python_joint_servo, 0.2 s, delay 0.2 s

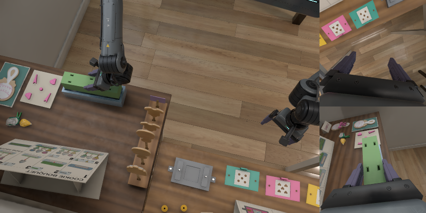R joints 31 63 -69 84 -55 -69 3, 377 -604 135, 12 -76 -65, -99 -15 0, 55. L joints -3 13 -28 120 42 -112 143, 361 156 222, 3 -10 -99, -47 -88 7, 94. Torso joints 659. Base. Camera 767 -154 1194, -34 -12 -93, -34 94 1
right.servo_j([0.542, 1.104, -1.208, 1.470, -0.958, -1.206, 0.044])
right.gripper.move(0.055)
left.servo_j([-0.052, 0.231, -0.494, 2.099, 0.725, -1.951, 2.501])
left.gripper.move(0.094)
torso.move(0.659)
base.move(0.000, 0.000, 0.000)

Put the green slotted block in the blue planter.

right.servo_j([0.545, 1.101, -1.220, 1.459, -0.938, -1.202, 0.031])
right.gripper.move(0.046)
